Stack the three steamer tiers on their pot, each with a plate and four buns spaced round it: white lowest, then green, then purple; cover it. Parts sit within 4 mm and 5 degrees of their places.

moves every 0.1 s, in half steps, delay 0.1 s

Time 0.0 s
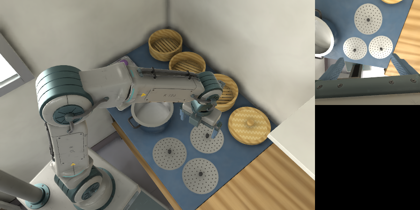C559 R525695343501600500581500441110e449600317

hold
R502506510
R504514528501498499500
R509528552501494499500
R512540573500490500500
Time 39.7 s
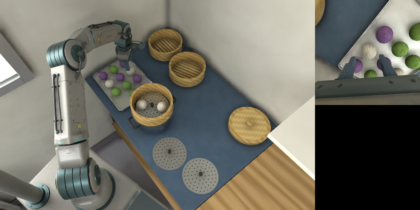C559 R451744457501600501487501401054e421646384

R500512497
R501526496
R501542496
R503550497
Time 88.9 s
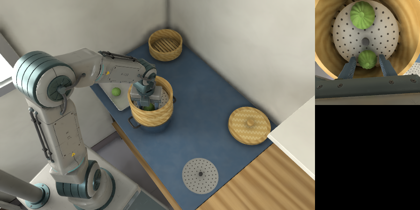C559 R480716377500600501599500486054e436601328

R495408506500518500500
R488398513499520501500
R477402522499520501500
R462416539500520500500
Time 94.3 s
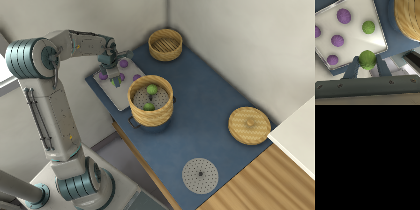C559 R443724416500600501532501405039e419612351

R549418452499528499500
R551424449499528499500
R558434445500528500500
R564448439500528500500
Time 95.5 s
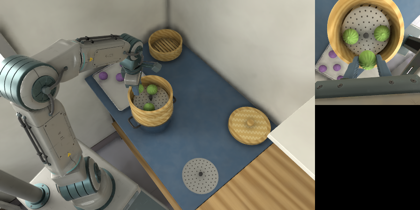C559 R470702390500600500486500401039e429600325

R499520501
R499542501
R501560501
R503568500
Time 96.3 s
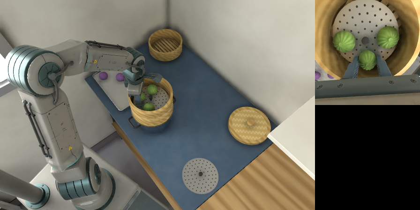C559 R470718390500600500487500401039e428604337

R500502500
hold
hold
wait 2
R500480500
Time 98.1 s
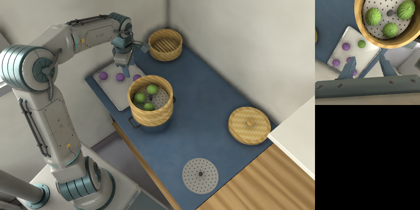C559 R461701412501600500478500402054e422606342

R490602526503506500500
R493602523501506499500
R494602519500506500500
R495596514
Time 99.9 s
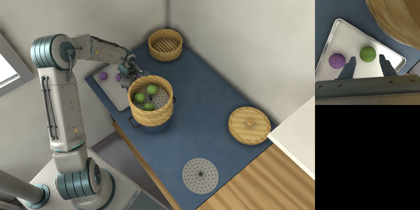C559 R457750421501600500471501404054e422628371

R500528500501500501493
R500516500
hold
R500502500
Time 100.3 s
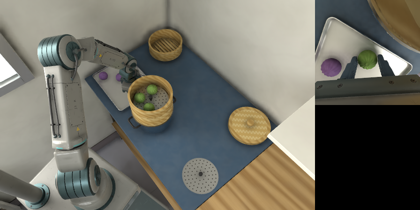C559 R457756421500600501471501404047e424631374

R500500500500500500495
hold
R500500500
R500500500500500500494
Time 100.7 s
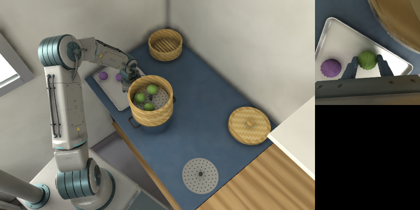C559 R457757421500600501471501404044e424631374

hold
hold
hold
hold
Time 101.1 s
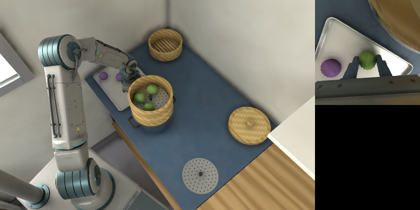C559 R457757421500600501471501404039e424631374

R500484500
R500462500
R499432499500498500500
R500412497
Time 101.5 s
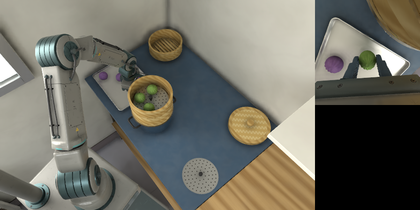C559 R457751421500600501471501404039e423629372

R500398500500496500500e482454451
R500392500500494500500
R499390501500494500500
R501390499499494501500
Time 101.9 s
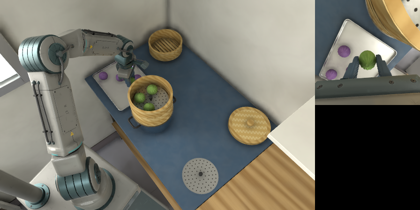C559 R457729421501600501475501403039e420619361

R507392493499494501500
R518396484500494500500
R537412466500494500500
R556434448500494500500
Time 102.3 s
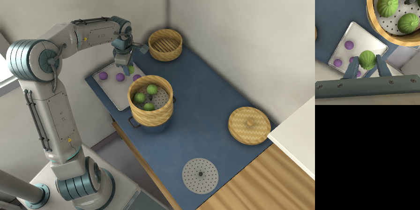C559 R460706418500600501479501402039e421610349

R571460434499494499500
R577480427499494499500
R580492424499494501500
R579498426499494501500
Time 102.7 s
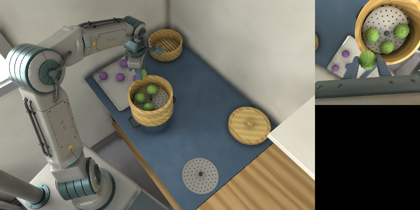C559 R475698404501600501484501401039e428605339

R576502429500494500500
R568506435
R547514454e511500499
R527520476
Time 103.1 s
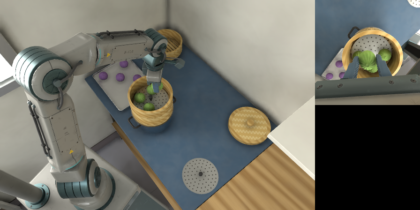C559 R491699389500600501487501401039e434603333

R511516491
hold
hold
hold
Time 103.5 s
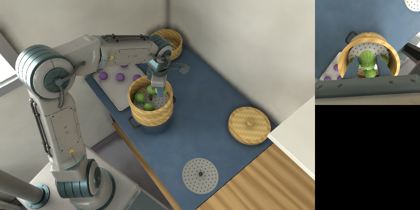C559 R493702387500600501487501401039e434603335

hold
hold
R500518500
R500540500
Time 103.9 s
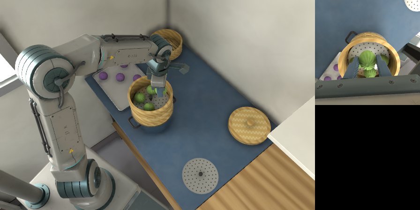C559 R493702387500600501487501401039e434603335

R500562500
R500568500
R501558499
R501538499
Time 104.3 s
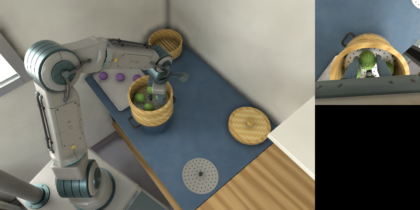C559 R493715387500600500487501401039e436606341

R501520499
R500508500500500500515
hold
R500500500
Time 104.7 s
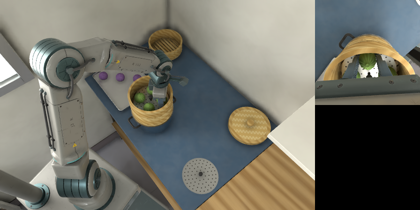C559 R493719387500600501487501401053e437608344

R500500500
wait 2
R500480500
R500456500
R500428500
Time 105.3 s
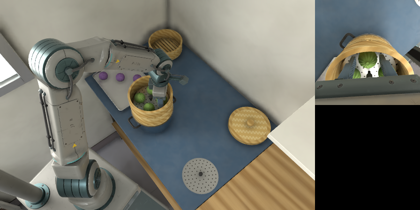C559 R493716387500600501487501401054e437607344

R500408503
R501400511500498497500
R504402522500496494500
R506414546500492492500
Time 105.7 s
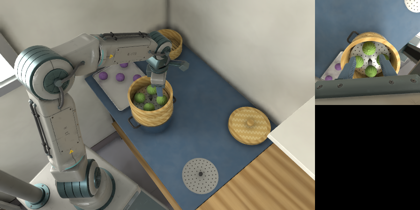C559 R493697388502600501488501401054e434603334

R512434570497488489500
R515470590497486486500e490526564
R516502601499486486480e491538581
R516526601499486486500
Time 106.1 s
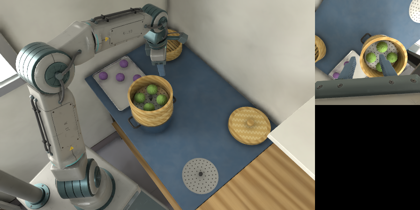C559 R496685404511599500496500400054e433605339

R516542596499488486500
R517554591502486486500
R514560589502486486500
R515564584502486486500
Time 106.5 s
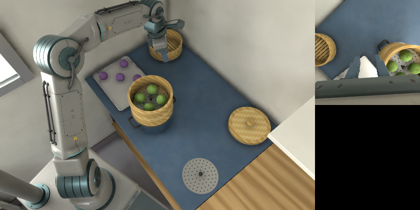C559 R499694425521598501507500400034e433615356

R514570583502486486500
R515570581504486484500
R514570580505486486500
R514570580505486486500
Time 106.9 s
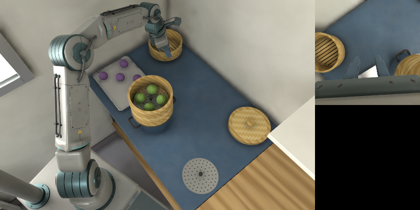C559 R502709443531595505517500401034e434628370

R515570581504486487500
R515570581504486487500
R515568581505488486500
R513564577505488486500
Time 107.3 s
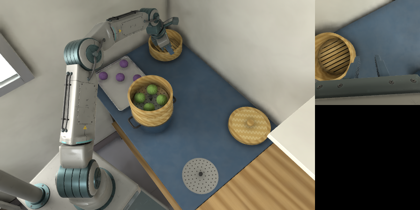C559 R505724460539592510526500404034e436643382

R512558570506488487500
R509544552504490493500
R506528532503496497500
R502514515
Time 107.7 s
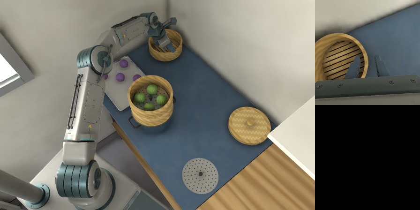C559 R507735474544588516533500406034e439660390

hold
R500500500
hold
R501502499
R501516499
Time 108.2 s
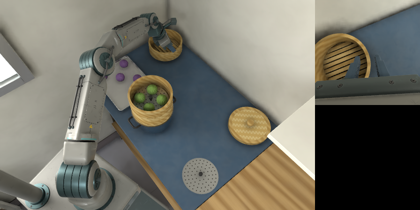C559 R507736475545588516533501406034e440663390

R501536499
R501558499
R501568499
R500558500
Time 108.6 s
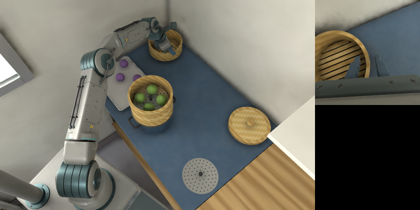C559 R507743475545588516533501406034e440666391

R501538501
R500518500
hold
hold
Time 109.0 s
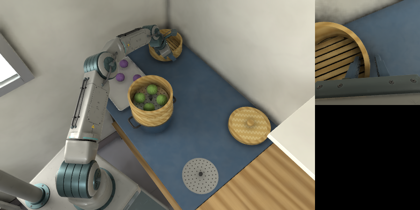C559 R507752475545588516533501406034e441671393

R500500500499500499466
hold
R500500500500500500500
hold
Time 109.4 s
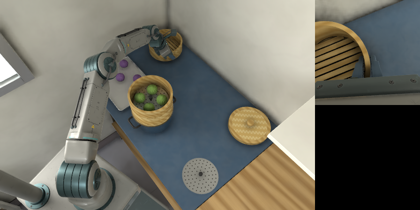C559 R507752475545588516533500406011e441672393

hold
hold
R500482497
R497462492
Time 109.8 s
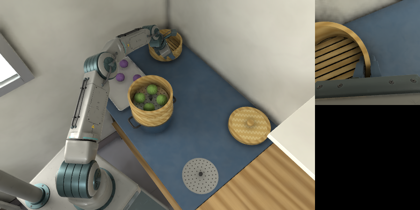C559 R507752475545588516533500406011e441672393

R490434478
R484416464
R478408447
R474412436e453398457
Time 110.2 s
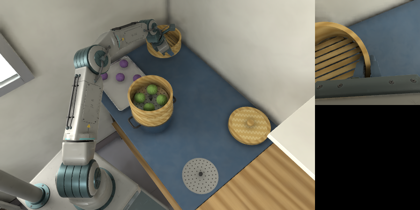C559 R505738469545588516533500406011e437659390

R471416431e454402450
R471418428500500500500e458408442
R470420426e460412437
R468422422e463416431
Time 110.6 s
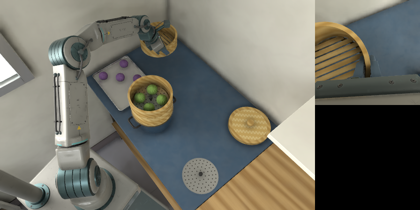C559 R499720454545588516534500406011e427638379

R466428418e465420425
R465436414500498500500e468426419
R463446410e469430415
R463452404e472436409
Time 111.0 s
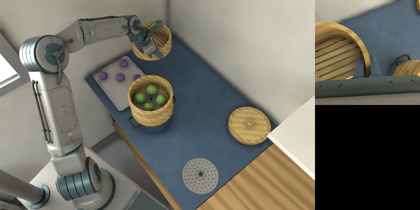C559 R491706436545588517535500406011e419621363

R460460401
R459466400
R460474399
R460480399
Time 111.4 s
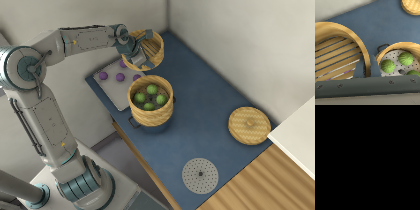C559 R483698414545588517535500406011e414608342

R463486407
R466490415e563464387
R473496432e599474398
R484498450
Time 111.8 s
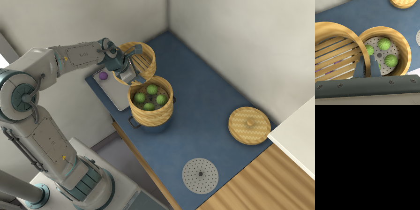C559 R475696395545588517535500406011e420599318

R492498473501500501500
hold
R499498499500500500500
R499498501
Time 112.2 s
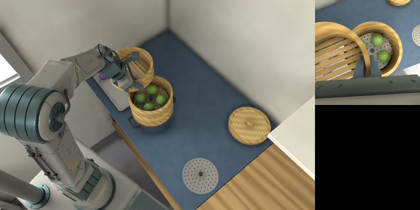C559 R474696390544588517535500406011e437597306

hold
hold
R512502487
R527504470
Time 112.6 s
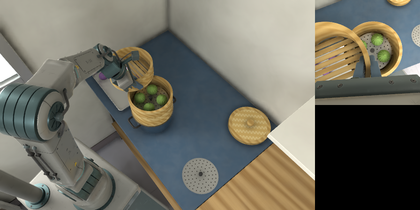C559 R474696389545588517535500406011e436597306

R547508451e575510444
R558510436501500501500e579516431
R559510435e565518429
R553508442e544518437
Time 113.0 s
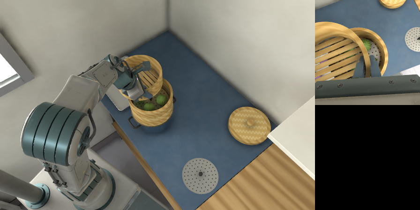C559 R484698378544588517535501406011e450599296

R538506459e528514455
R524504473e514510472
R512506487e504504493
R503512497e497498506
